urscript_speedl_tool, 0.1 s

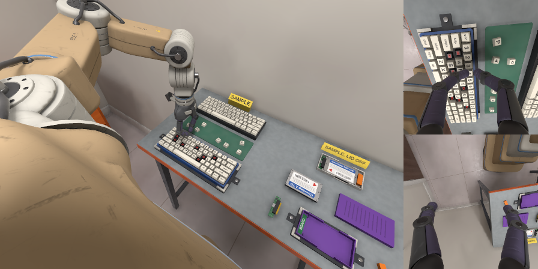R 515 348 -186, 0 100 0, -67 0 74, 126, tips 0 -74 146, 0 74 147. L -53 510 440, 0 100 0, 61 0 79, 8, tips 0 14 145, 0 -10 145. Base. Head 48 50. Camera 569, 0 77 64, 100 0 0

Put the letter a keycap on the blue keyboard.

speedl(in_tool([-0.002, -0.004, 0.002, 0.00, 0.00, 0.00]), a=5) # right
rq_move(0) # right
set_thumb([0.000, 0.000, 0.000]) # right
set_index([0.000, 0.000, 0.000]) # right
speedl(in_tool([0.029, 0.202, 0.092, 0.02, -0.02, 0.42]), a=5) # left
rq_move(208) # left
set_thumb([0.000, 0.000, 0.000]) # left
set_index([0.000, -0.011, -0.004]) # left
set_base([0.000, 0.000, 0.00])
set_head([0.00, 0.00])
